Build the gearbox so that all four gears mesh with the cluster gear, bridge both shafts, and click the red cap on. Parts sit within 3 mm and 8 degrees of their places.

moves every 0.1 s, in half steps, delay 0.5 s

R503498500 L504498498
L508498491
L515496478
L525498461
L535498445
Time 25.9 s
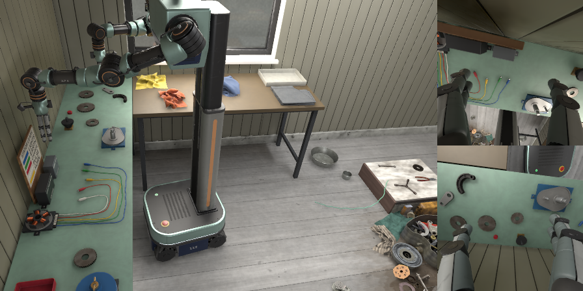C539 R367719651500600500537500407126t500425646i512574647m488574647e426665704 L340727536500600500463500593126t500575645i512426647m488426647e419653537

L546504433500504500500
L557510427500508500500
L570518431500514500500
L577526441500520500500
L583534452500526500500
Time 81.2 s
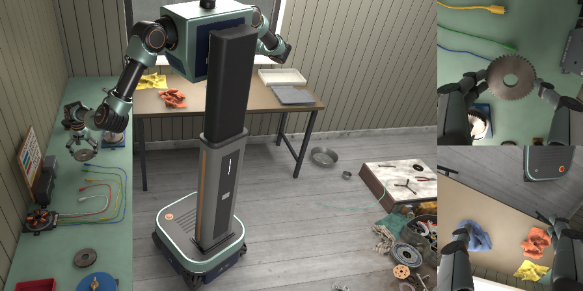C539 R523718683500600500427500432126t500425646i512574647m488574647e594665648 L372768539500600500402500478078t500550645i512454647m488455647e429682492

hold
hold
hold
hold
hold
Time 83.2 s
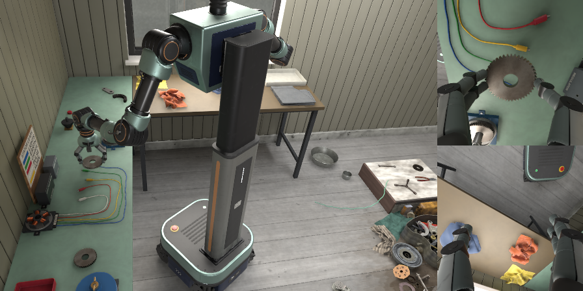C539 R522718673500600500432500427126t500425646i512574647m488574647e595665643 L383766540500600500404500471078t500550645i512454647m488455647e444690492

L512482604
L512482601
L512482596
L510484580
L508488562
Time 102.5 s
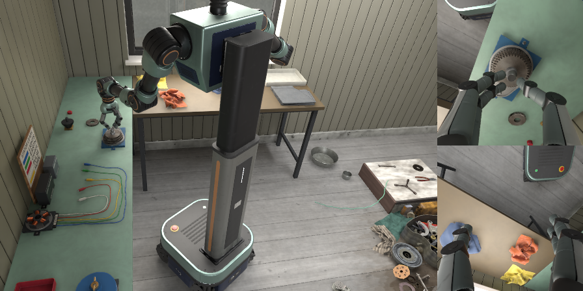C539 R522719673500600500432500427126t500425646i512574647m488574647e596665643 L389762598500600499421500439014t500518645i512486647m488488647e443685543

Lt500494500 B511500489
Li500501499m500501499 B523500477
Lt500494497i500505498m500504498 B535499466
Lt500493496i500506497m500506497 B545498457
Lt500489494i500509496m500509496 B553498450
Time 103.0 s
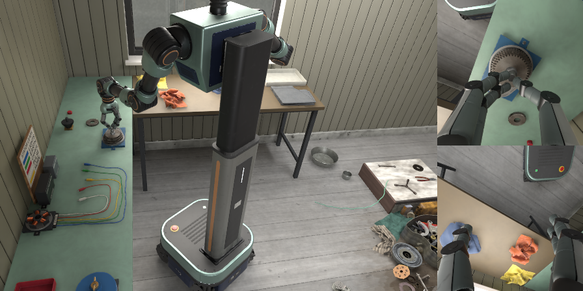C539 R522719673500600500432500427126t500425646i512574647m488574647e596665643 L389762598500600499421500439000t500511646i512493647m488496647e443685544

Lt500494497i500505498m500505498 B559497443
Lt500499500i500501500m500501500 B560497440
B558497442
L504496496 B556497444
Lt500499499m500501499 B550498450
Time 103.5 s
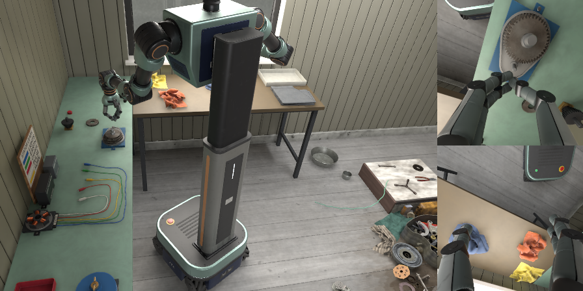C539 R525718684500600500424500435126t500425646i512574647m488574647e594665647 L384762625500600500414500448000t500506645i512497646m488498646e430685569

Li500501499 B543498457
B533499467
Lt500498499 B522499478
B510500490
hold
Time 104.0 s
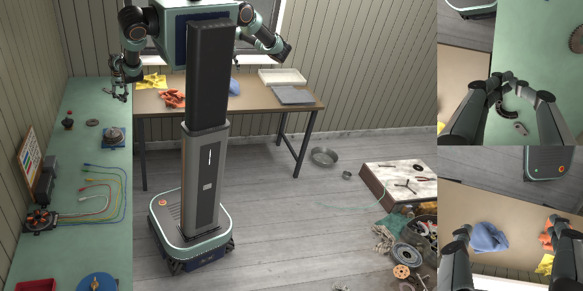C539 R534719705500600500412500453126t500425646i512574647m488574647e595665652 L384762678500600499405500468000t500506645i512497646m488497647e417685611

hold
hold
hold
hold
hold
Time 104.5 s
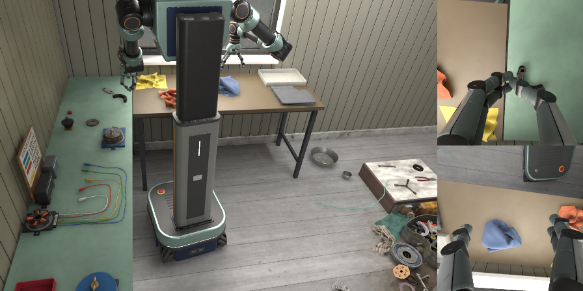C539 R540719713500600500408500461126t500425646i512574647m488574647e595664654 L388762699500600499403500477000t500506645i512497646m488497646e415685626

hold
hold
L492498485i500501500
L483502471503500500500t500506501i500493502m500493501
L471506454t500521503i500478503m500479503
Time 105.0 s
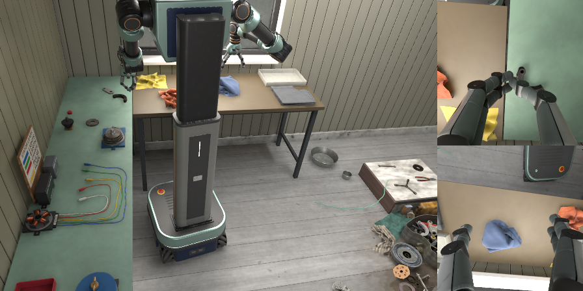C539 R540719712500600500408500461126t500425646i512574647m488574647e595665654 L388762698500600499403500477000t500506645i512497646m488497646e414685626

L461508436t500533502i500465502m500465502
L452508422t500533499i500464499m500465499
L449510414t500523498i500476498m500474498
L446512411500502500500i500487498
L446512411
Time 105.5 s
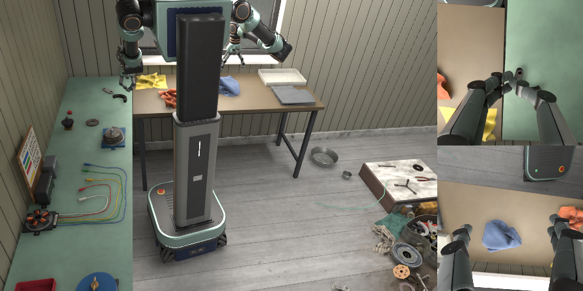C539 R540719712500600500408500461126t500425646i512574647m488574647e595665654 L385762694500600500403500477000t500510645i512494647m488494647e413688620

L446510411
L447510413
L447510413
L446510411
L449510414
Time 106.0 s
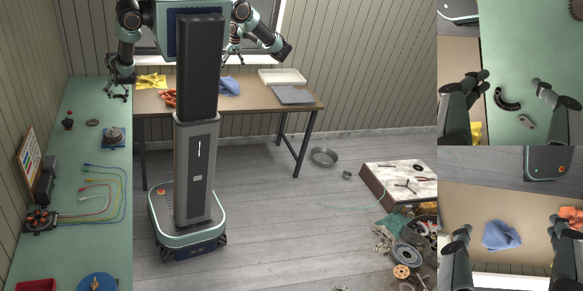C539 R540718712500600500408500461126t500425646i512574647m488574647e595665654 L372765673500600500403500478075t500547646i512455647m488455647e405692600

L453510421
L459510432
L470510450500502500500
L479510464
L486508476
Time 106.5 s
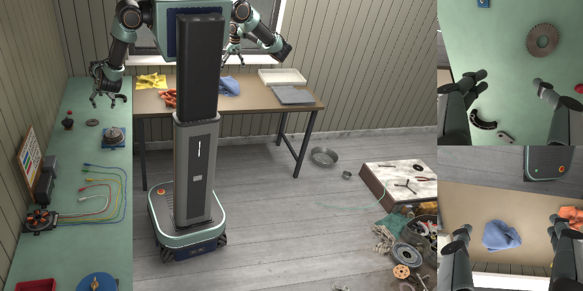C539 R540718712500600500408500461126t500425646i512574647m488574647e595665654 L358768649500600500403500478077t500548645i512454647m488453647e394689580

L492506488
L498506493
hold
hold
hold
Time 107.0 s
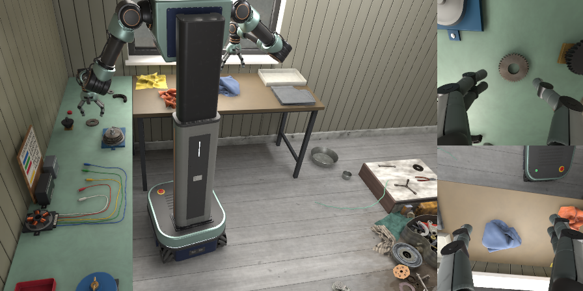C539 R540718712500600500408500461126t500425646i512574647m488574647e594665654 L350771635500600500402500479077t500548645i512454647m488453647e388685571

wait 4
L500512500
L500524500
L500532500
L500534500
L500528497
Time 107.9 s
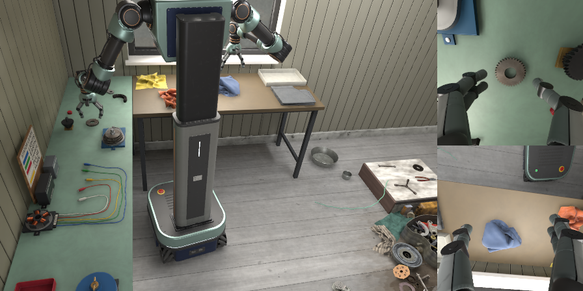C539 R540718712500600500408500461126t500425646i512574647m488574647e594665654 L349773634500600500402500479077t500548645i512454647m488453647e388685571

L500518497500500500500
L501512499
L501508499
hold
hold
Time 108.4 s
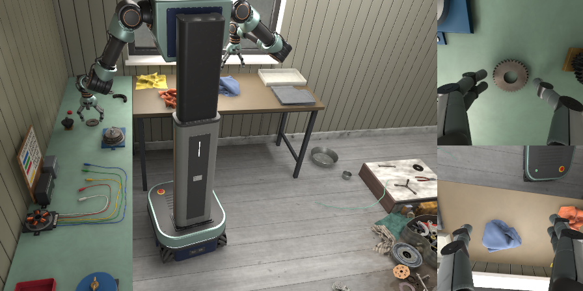C539 R540718712500600500408500461126t500425646i512574647m488574647e594665654 L349780634500600500402500479077t500548645i512454647m488453647e390687576

Li500499500
L500504497
Lt500495500i500504500m500504500
Li500505500m500505500
L500502497
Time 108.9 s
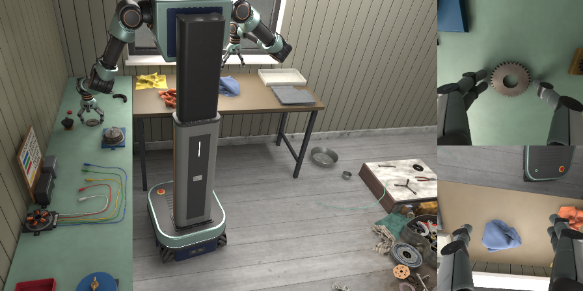C539 R540718712500600500408500461126t500425646i512574647m488574647e594665654 L349782634501600500402501479077t500548645i512454646m488454646e390687577

Lt500495500i500505500m500505500
L500502497t500495500i500505500m500505500
Li500505500m500505500
Lt500495500i500505500m500505500
Lt500495500i500505500m500505500
Lt500495500i500505500m500505500
Lt500501500i500505500m500505500
Lt500501500i500505500m500505500
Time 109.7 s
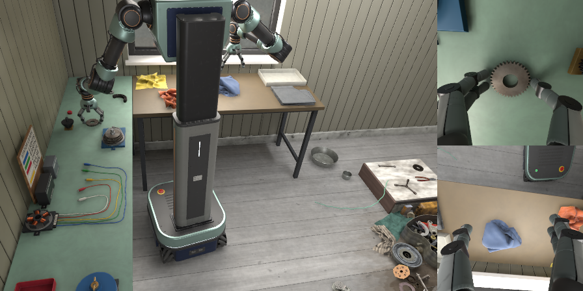C539 R540719712500600500408500461126t500425646i512574647m488574647e594665654 L349782634501600500402501479066t500542645i512459646m488458646e391688577

Li500500501m500505500
hold
Li500500501m500500501
Lt500494500i500504500m500503500
Lt500488499i500509499m500508499
Lt500484497i500512498m500511498
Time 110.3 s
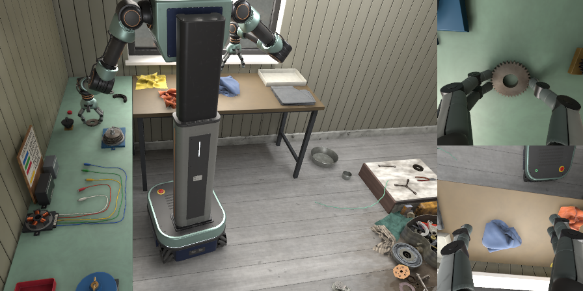C539 R540719712500600500408500461126t500425646i512574647m488574647e594665654 L349782634501600500402501479061t500541645i512463646m488464646e391688577

hold
L500500497t500485497i500513498m500513498
L501488496
L505472491
L516456482
L533444468
L549448453
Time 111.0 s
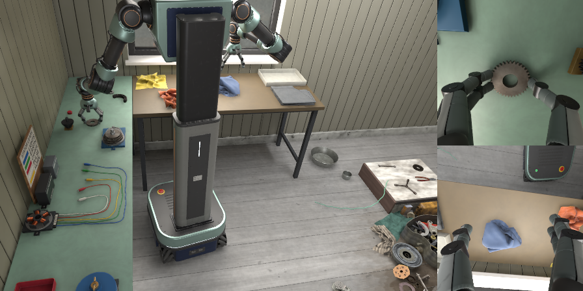C539 R540719712500600500408500461126t500425646i512574647m488574647e594665654 L349782634501600500402501479057t500539645i512464646m488465646e390688577

L563456441500500500500
L568462435
L570466434
L570468434
L568468435
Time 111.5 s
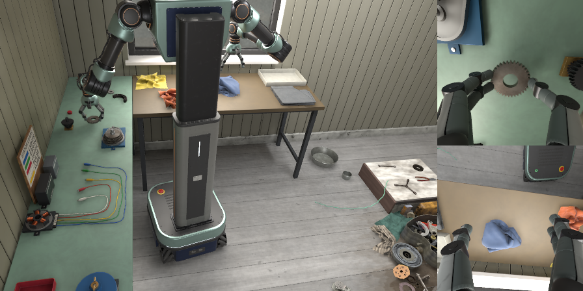C539 R540718712500600500408500461126t500425646i512574647m488574647e595665654 L355772628500600500402500479057t500539645i512464646m488465646e390684562

L566468438
L562472443
L553480451
L542488460
L529498472
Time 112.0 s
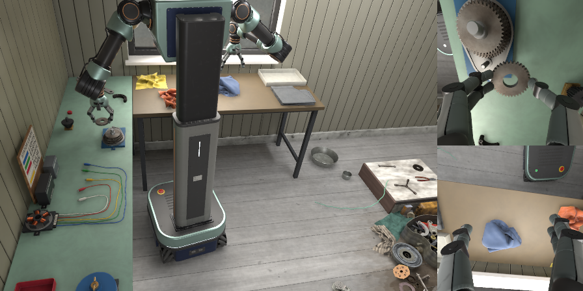C539 R540718712500600500408500461126t500425646i512574647m488574647e594665654 L375763610500600500402500478057t500539645i512464646m488465646e392672540

L515506484
L507508493
L504506496
L501502499
hold
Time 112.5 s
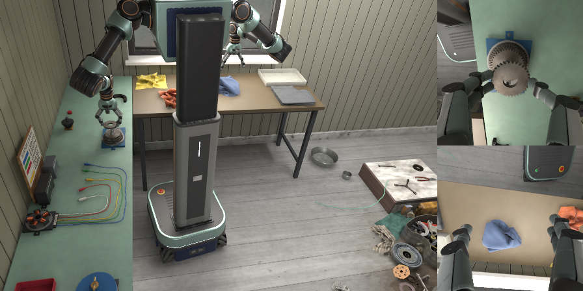C539 R540718712500600500408500461126t500425646i512574647m488574647e594665654 L388759598500600500402500478057t500539645i512464646m488465646e395663529

hold
L499508499
L497520500
L500526500
L500526500
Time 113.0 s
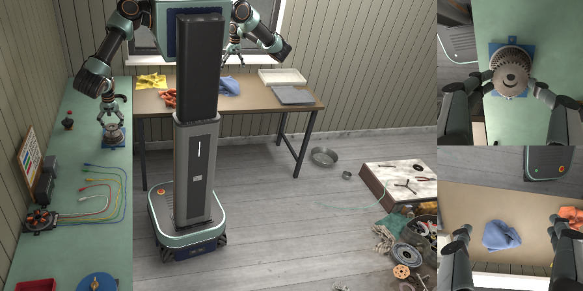C539 R540718712500600500408500461126t500425646i512574647m488574647e594665654 L389761598500600500402500478057t500539645i512464646m488465646e397664528

L501524499
L500520500
L500514500
L501510499499500501500
hold
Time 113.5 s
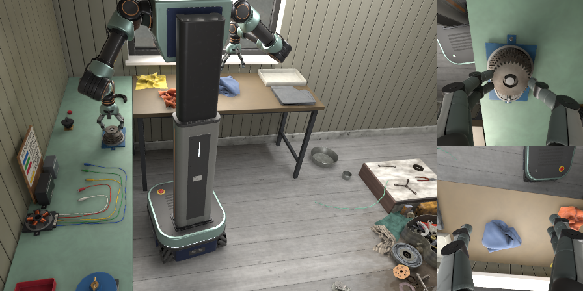C539 R540718712500600500408500461126t500425646i512574647m488574647e594665654 L388766597500600500402500478057t500539645i512464646m488465646e402668530

L500502497
hold
hold
hold
Lt500492499i500506499m500506499
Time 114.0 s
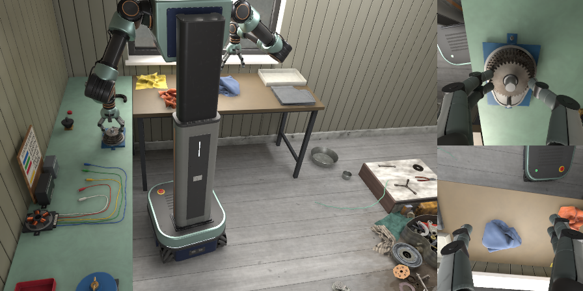C539 R540718712500600500408500461126t500425646i512574647m488574647e594665654 L388770598500600500402500479057t500539645i512465646m488465646e405671532

Lt500499500i500501500m500501500
L499500499t500501500i500498500m500498500
L499496499t500502500i500497500m500497500
L499484499t500503500i500496500m500496500
L494470500t500505500i500494500m500493500
L479458505t500503500
L458450513
L431464521
L412484527
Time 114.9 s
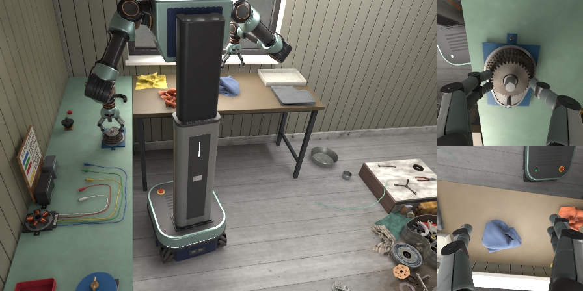C539 R540718712500600500408500461126t500425646i512574647m488574647e594665654 L388768598500600500402500479063t500542645i512462646m488462646e404670531

L403496530
L402498532
L405500532
L403500530
L402500529
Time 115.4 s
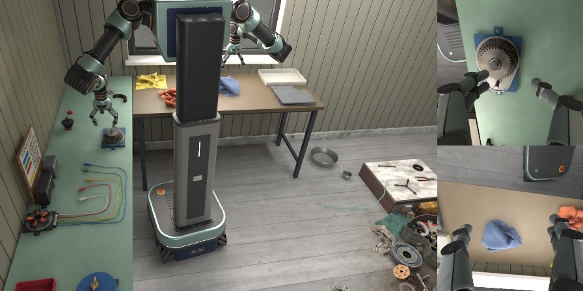C539 R540718712500600500408500461126t500425646i512574647m488574647e594665654 L374760602500600499402500478071t500545645i512457646m488456646e384661534

L405500529
L410502529
L413502529
L426502524
L444502516
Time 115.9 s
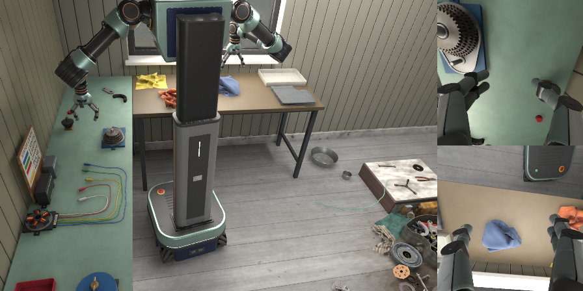C539 R540718712500600500408500461126t500425646i512574647m488574647e594665654 L347760610500600499402500478071t500545645i512457646m488456646e374663546

L462504508
L476506505
L489506503
L496504502
L499502499
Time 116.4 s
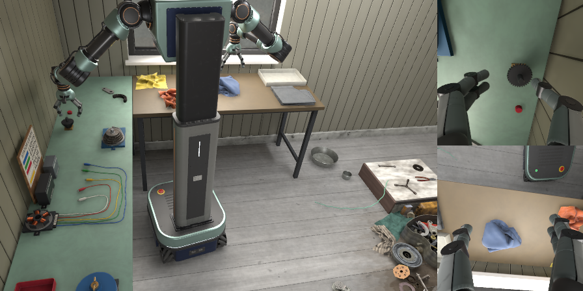C539 R540718712500600500408500461126t500425646i512574647m488574647e594665654 L326761617501600500402500478071t500545645i512457646m488456646e372670561

L499500499
hold
hold
L501512499
L501526499503500500500
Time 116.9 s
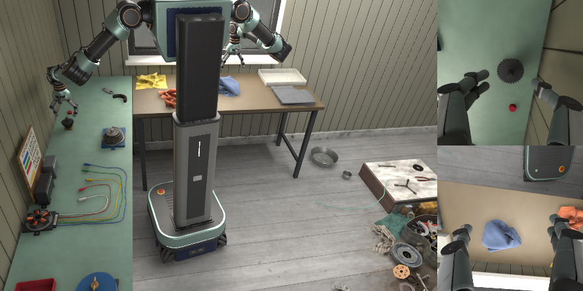C539 R540718712500600500408500461126t500425646i512574647m488574647e595665654 L322762618500600499402500478071t500545645i512457646m488456646e372672565

L501536499
L500538497
L501534499
L501524499
L501514499
L500508497
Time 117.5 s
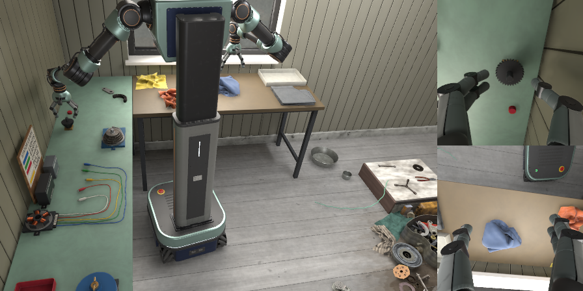C539 R540718712500600500408500461126t500425646i512574647m488574647e594665654 L322766618500600501402500478071t500545645i512457646m488456646e373674568

hold
hold
hold
Lt500495500i500505500m500505500
hold
